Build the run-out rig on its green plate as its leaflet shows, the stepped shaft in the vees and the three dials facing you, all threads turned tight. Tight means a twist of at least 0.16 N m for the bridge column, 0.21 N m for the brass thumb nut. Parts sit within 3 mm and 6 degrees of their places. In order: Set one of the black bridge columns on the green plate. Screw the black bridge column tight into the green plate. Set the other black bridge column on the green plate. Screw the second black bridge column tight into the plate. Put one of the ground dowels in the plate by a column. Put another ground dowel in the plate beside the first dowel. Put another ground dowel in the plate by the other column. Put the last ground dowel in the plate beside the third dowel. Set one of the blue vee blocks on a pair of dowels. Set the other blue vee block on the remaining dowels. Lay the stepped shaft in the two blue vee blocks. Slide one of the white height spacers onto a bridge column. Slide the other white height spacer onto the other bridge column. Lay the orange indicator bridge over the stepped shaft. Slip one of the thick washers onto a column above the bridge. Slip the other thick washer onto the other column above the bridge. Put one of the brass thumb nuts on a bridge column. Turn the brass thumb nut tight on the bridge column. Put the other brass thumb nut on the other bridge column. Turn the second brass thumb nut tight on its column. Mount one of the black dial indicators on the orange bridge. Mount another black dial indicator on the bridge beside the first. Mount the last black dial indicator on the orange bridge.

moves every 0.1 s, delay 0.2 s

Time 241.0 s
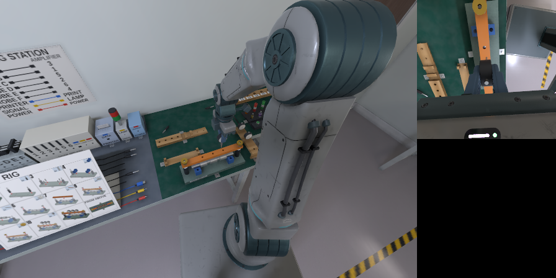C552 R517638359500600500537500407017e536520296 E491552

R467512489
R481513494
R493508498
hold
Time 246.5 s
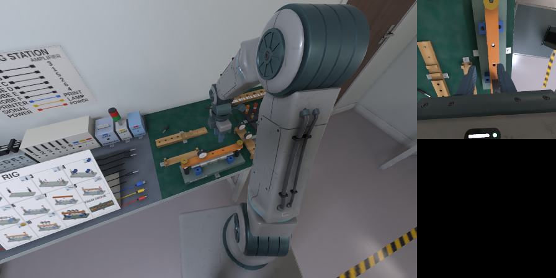C552 R520641366500600500537500407035e537523304 E491552

R554515535
R551517534
R546521530
R537524525
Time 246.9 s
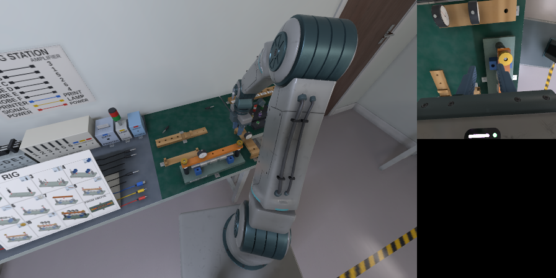C552 R543648382499600499537500407035e546530317 E491552

R523523515
R511518507
R503509502
R500503501
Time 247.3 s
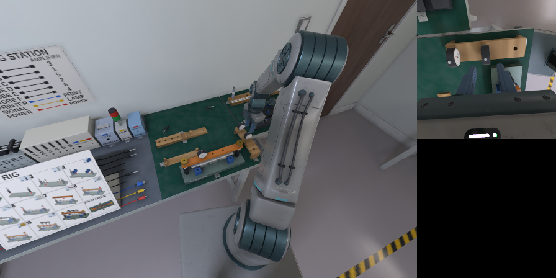C552 R559658392499600499537499407035e554539328 E491552

hold
hold
hold
R500508500
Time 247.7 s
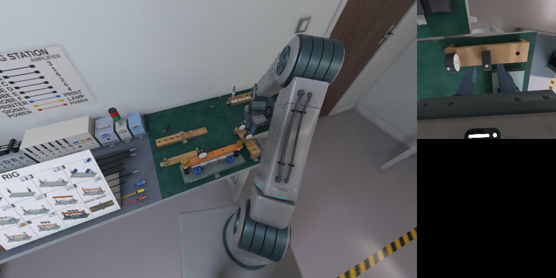C552 R560660393500600500537500407035e555540330 E491552

R500518500
R500525500
R500526500
R500522500
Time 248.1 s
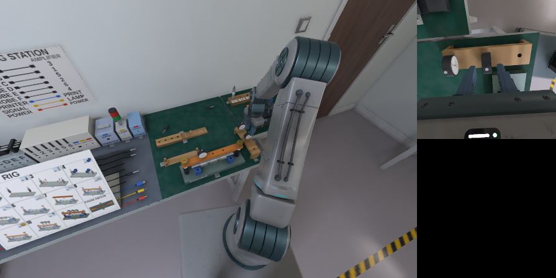C552 R560665393500600500537500407035e555542332 E491552

R500516500
R500508500
R500502500500500500464
hold
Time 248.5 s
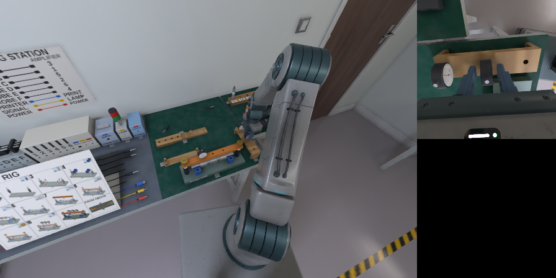C552 R560674393500600500537500407035e556547337 E491552

hold
R500500500
R500498500
R500487500
R500472500
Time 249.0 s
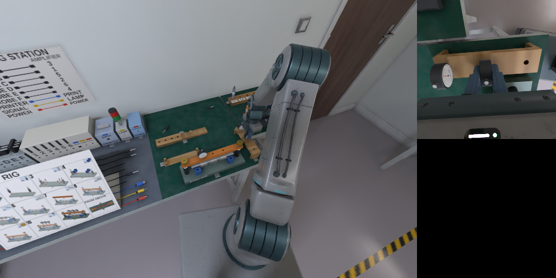C552 R560674393500600499537500407017e556547337 E491552

R500454500e492476477
R499442499
R493438495
R485442489
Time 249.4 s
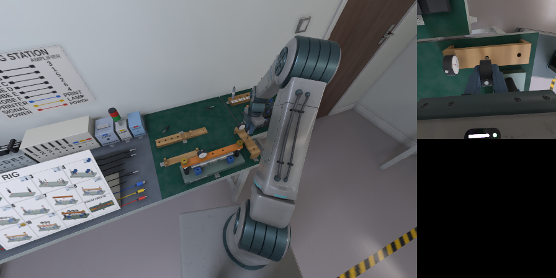C552 R560659393500600500537500407018e555541331 E491552

R471455479
R458469470
R450484463
R446494460
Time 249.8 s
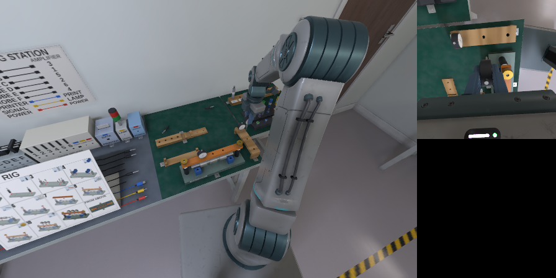C552 R551637386500600500537500407018e549529316 E491552

R445501460
R446505461
R450510463
R457515468
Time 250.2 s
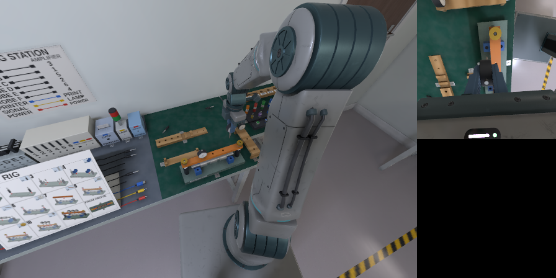C552 R528635370500600500537500407018e540522303 E491552

R471519479
R485519489
R495512496
hold
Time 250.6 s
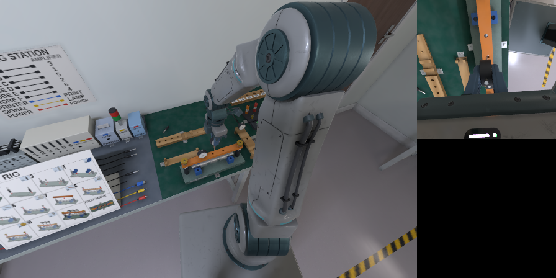C552 R512642358500600500537500407018e535521299 E491552

hold
R500499500
R500500500
R499502500
R499504500
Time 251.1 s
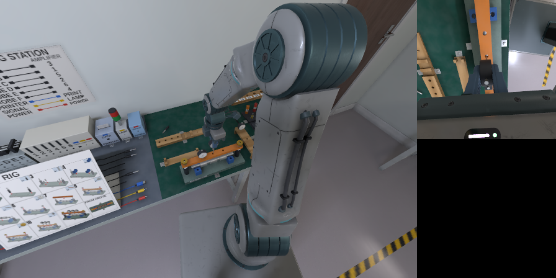C552 R511644357500600500537500407018e534522301 E491552

R499505500
R500505500
R500505499
R500506499
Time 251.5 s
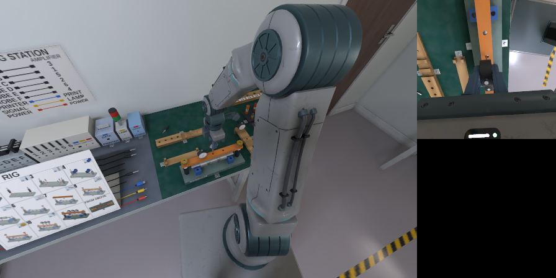C552 R511646357500600500537500407018e534522302 E491552

R500506500
R500505501
R501505500
R501505500
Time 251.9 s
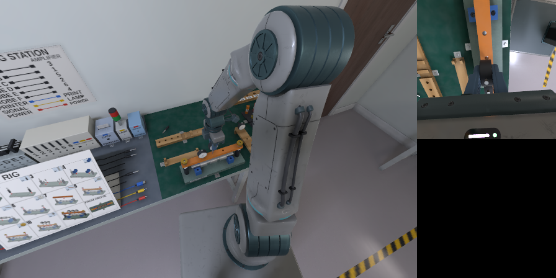C552 R511649357500600500537500407018e534523305 E491552

R500505500
R500505500
R500506500
R500505500
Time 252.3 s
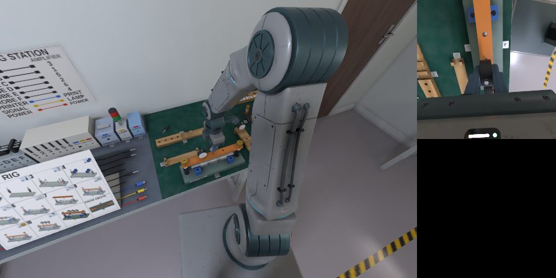C552 R511651357500600499537500407018e534524306 E491552

R500505500
R500505500
R500506500
R500505500
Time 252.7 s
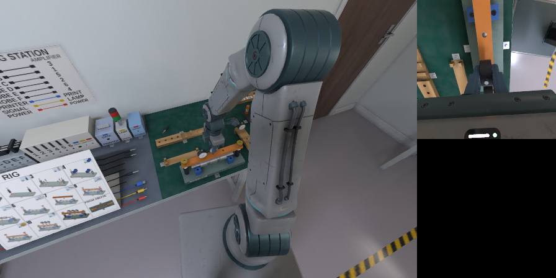C552 R511654357500600500537500407018e533525309 E491552

R500505500
R500505500
R500506500
R500505500
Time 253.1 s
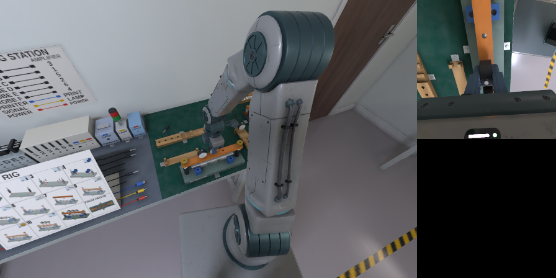C552 R511656358500600500537500407018e533526311 E491552

R500504500
R500502500
hold
hold
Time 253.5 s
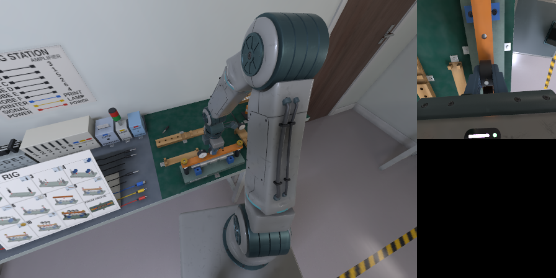C552 R511658358500600500537500407018e532527312 E491552

R500500500
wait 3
R500500500500500500510
R500500500500500500508
hold
hold
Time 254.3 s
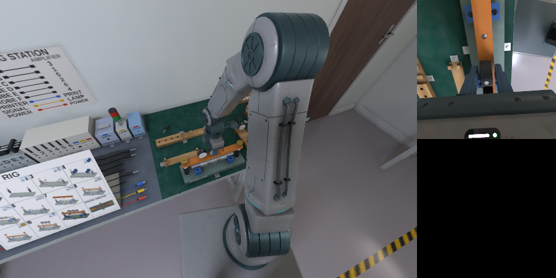C552 R511658358500600500537500407027e532527312 E491552

R500497500
R500487500
R500474500
R500460500
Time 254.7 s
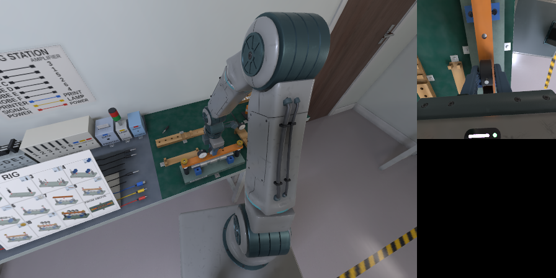C552 R511657357500600500537500407026e533527312 E491552

R501452501
R503457503
R508469510500500500510
R518488523
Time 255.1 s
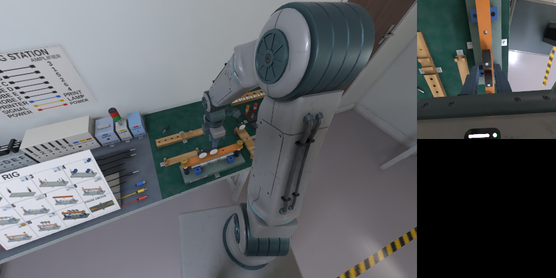C552 R511639358500600500537500407026e535521300 E491552

R528503536
R536515545
R539522548
R539525549
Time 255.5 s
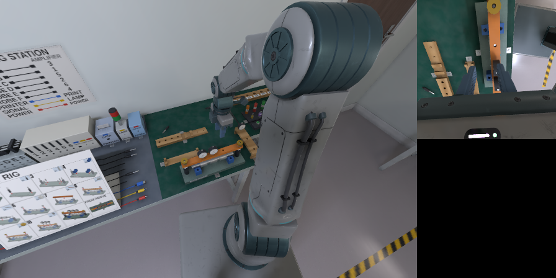C552 R518635367500600500537500407036e537522300 E491552

R539525549
R539525549
R538525548
R536525545
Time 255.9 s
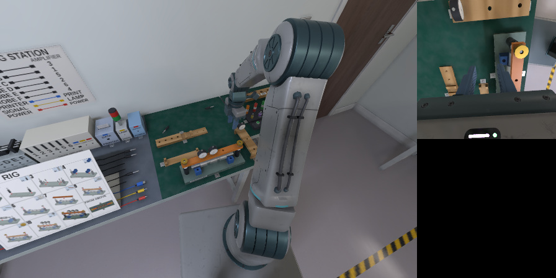C552 R537646390499600499537499407036e544531319 E491552

R531524539
R521522527
R511518516
R504510506
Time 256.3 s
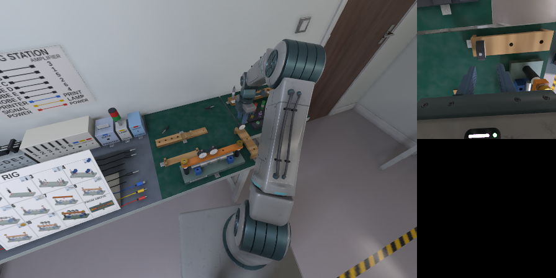C552 R551656407499600499537499407036e551544335 E491552

hold
hold
hold
hold
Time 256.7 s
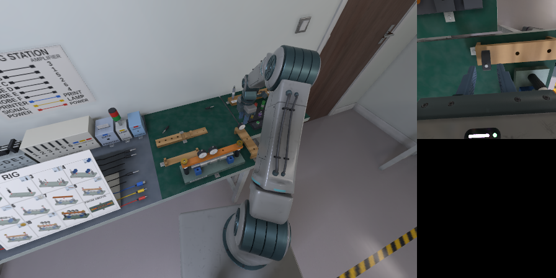C552 R553660410499600500537500407036e553549339 E491552

R500501501
R500508500
R500517500500501500500
R500524500
R500526500
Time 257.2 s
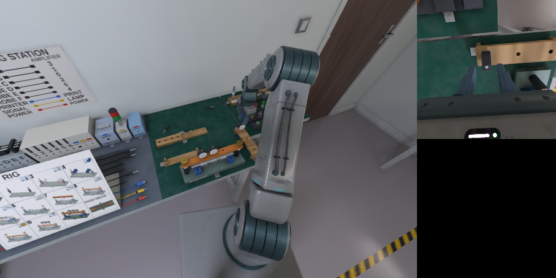C552 R553662410500600500537500407036e553550340 E491552

R500523500
R500517500
R500508500
R500502500500500500464
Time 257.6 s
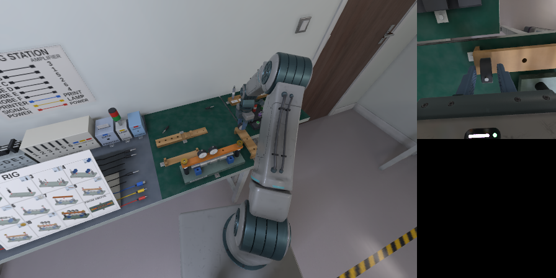C552 R553672410499600500536500407036e554555344 E491552

hold
hold
hold
R500498500
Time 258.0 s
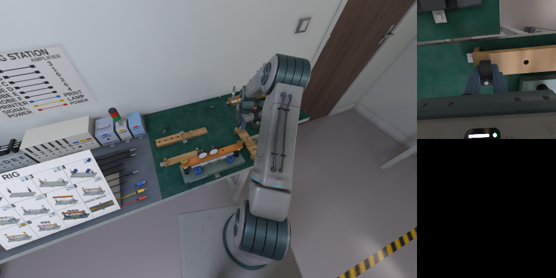C552 R553674410499600500536500407017e554556345 E491552

R500487500
R500473500
R500455500
R499442499
R496437493
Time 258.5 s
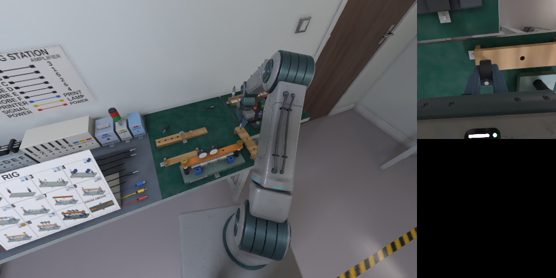C552 R553666410500600500536500407018e554553343 E491552

R492440485e489468469
R483451471
R474464459
R468478449
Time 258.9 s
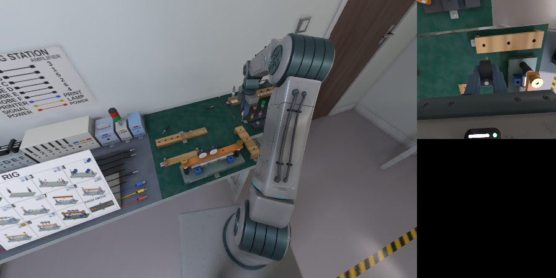C552 R550640406499600500537501407018e551540331 E491552

R465489444
R465499442
R466505443499499500500
R469515449
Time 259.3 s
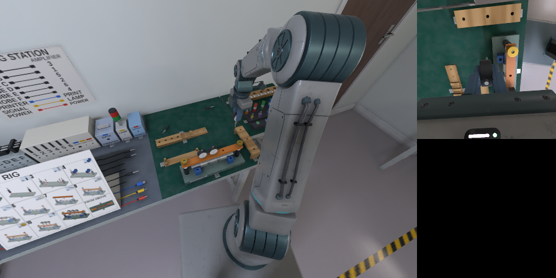C552 R537632384500600500537500407018e544527312 E491552

R474523459
R484525474
R493522488
R498513496
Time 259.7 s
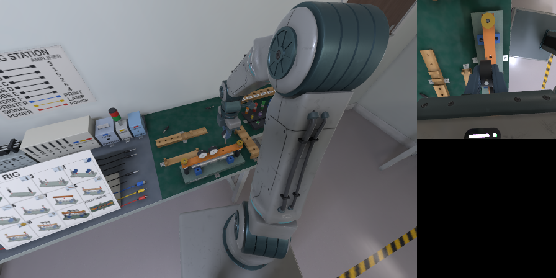C552 R526638366500600500537500407018e539522301 E491552

hold
hold
R500500500
R500503500
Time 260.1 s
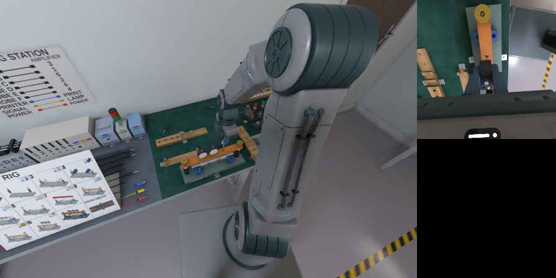C552 R524644362500600499537500407018e539523303 E491552

R500504500
R500505499
R500505500
R500505500
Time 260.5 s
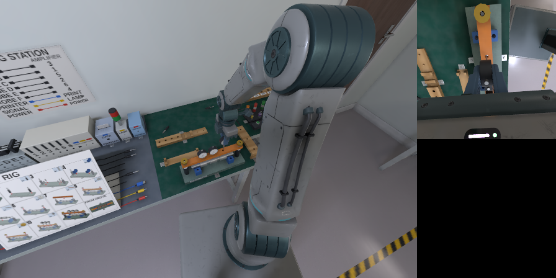C552 R524646362500600499537499407018e539523304 E491552

R500505500
R500506500
R500506500
R500505500
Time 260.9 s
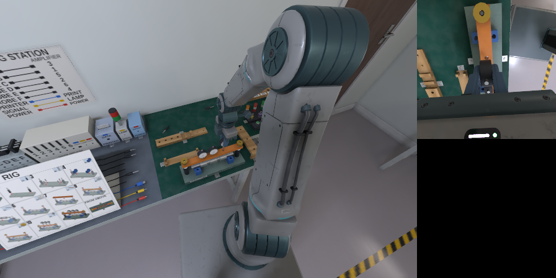C552 R524648362500600499537500407018e539524306 E491552

R500505500
R500505500
R500505500
R500505500
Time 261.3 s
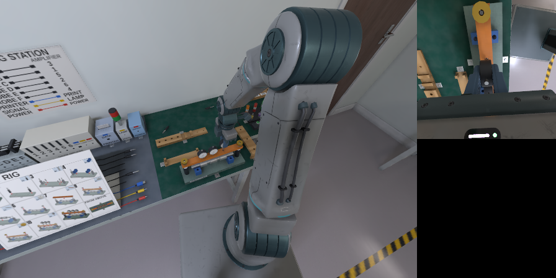C552 R524651362500600499537499407018e538525308 E491552

R500505500
R500505500
R500505500
R500506500
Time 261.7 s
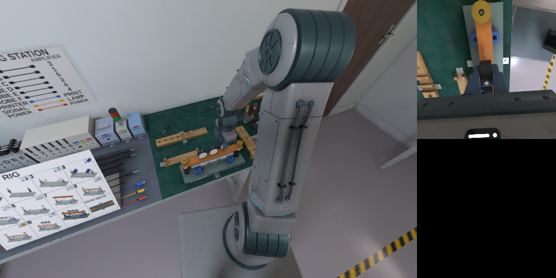C552 R524653362500600499537500407018e538525310 E491552

R500506500
R500505500
R500505500
R500505500
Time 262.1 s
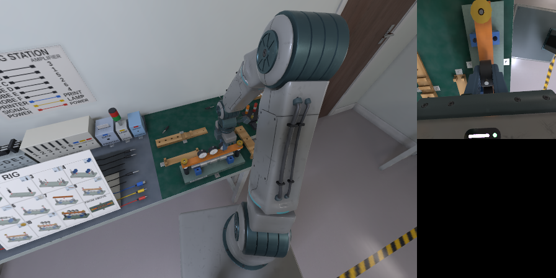C552 R524656362500600499537499407018e538526312 E491552

R500505500
R500504500
R500503500
hold
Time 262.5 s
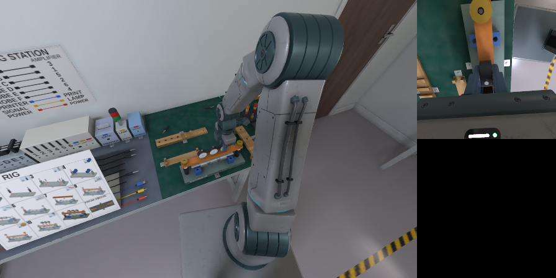C552 R523658362500600499537499407018e538527314 E491552

hold
R500500500
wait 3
R500500500500500500510
R500500500500500500508
hold
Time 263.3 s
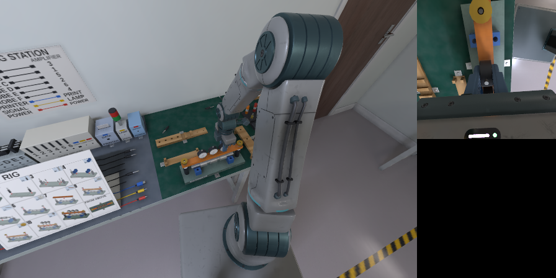C552 R523658362500600499537500407019e538528314 E491552

hold
R500498500
R500488500
R501475499500500500534
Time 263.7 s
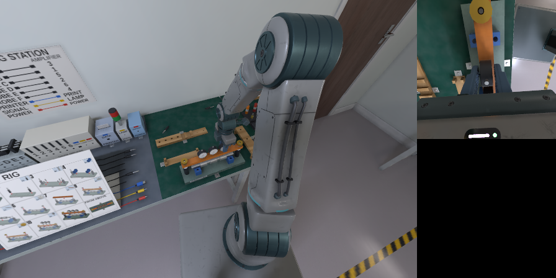C552 R523658362500600499537500407026e538528314 E491552

R501460497
R502452493
R506458484
R510471476
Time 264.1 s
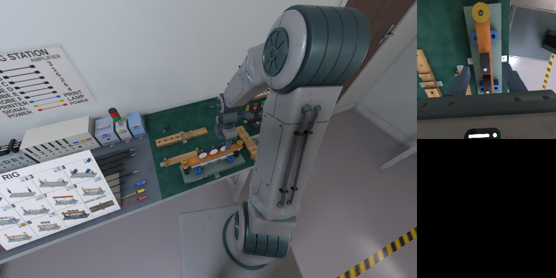C552 R524645361500600500537500407060e539524305 E491552

R510484476
R508492480
R505497489
hold
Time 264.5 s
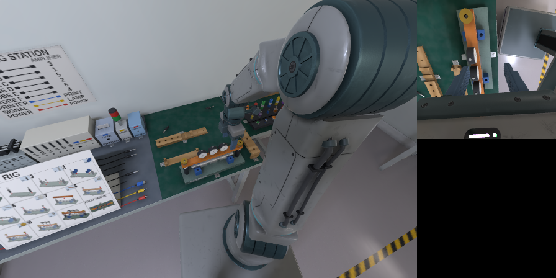C552 R527634353500600500537500407060e538518288 E491552

hold
hold
hold
hold
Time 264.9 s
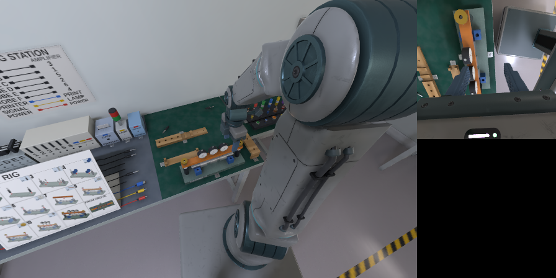C552 R528633350500600499537500407060e538518284 E491552

hold
hold
hold
hold
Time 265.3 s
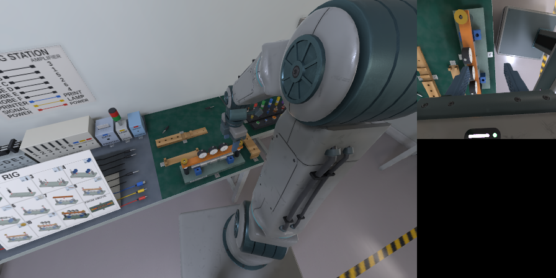C552 R528633351500600499537500407060e538518285 E491552

hold
hold
hold
hold
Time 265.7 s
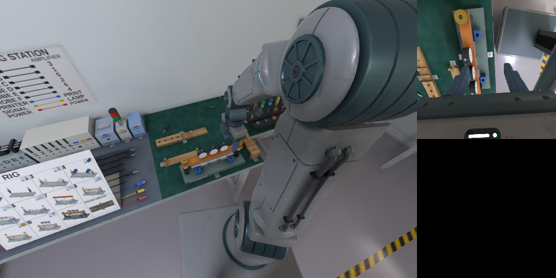C552 R528633351500600499537500407060e538518285 E491552

done
